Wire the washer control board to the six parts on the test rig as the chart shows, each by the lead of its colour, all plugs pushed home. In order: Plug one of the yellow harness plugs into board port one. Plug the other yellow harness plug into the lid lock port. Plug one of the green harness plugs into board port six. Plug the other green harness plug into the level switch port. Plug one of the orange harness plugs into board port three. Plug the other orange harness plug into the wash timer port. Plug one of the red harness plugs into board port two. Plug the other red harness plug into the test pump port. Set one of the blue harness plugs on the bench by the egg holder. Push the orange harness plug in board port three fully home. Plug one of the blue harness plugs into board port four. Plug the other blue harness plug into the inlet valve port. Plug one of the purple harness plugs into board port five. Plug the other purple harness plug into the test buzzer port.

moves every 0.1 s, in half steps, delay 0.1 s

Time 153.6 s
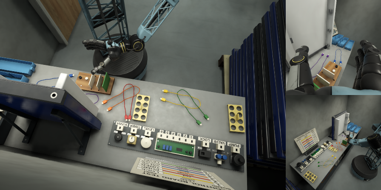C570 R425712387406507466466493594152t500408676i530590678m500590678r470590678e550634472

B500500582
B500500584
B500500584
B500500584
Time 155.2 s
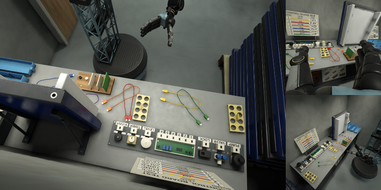C570 R517712425455507411411493545152t500408676i530590678m500590678r470590678e549634574

B501500507
R498500498 B506500501
B515500499
B527500499
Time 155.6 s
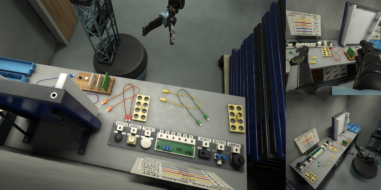C570 R520712426457507410410494543152t500408676i530590678m500590678r470590678e548634578

B538500499
B548500499
B556500499
B562500499
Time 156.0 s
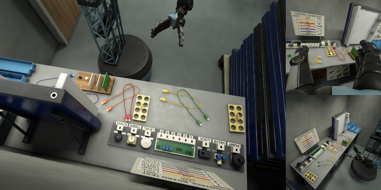C570 R536712422457507410410494543152t500408676i530590678m500590678r470590678e562634574

B568500499
B572500499
B574500500
B573500500
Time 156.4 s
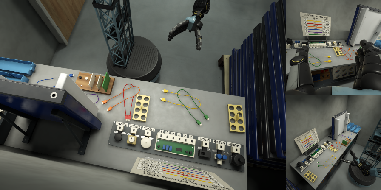C570 R558712417456507410410494543152t500408676i530590678m500590678r470590678e587634568

B571500500
B567500499
B562500499
B555500499
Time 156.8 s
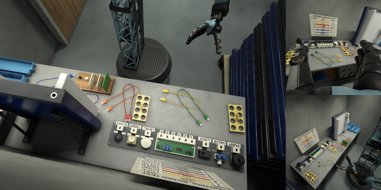C570 R589712409456507410410493543152t500408676i530590678m500590678r470590678e615634561

B547500500
B537500500
B526500500
B514500499
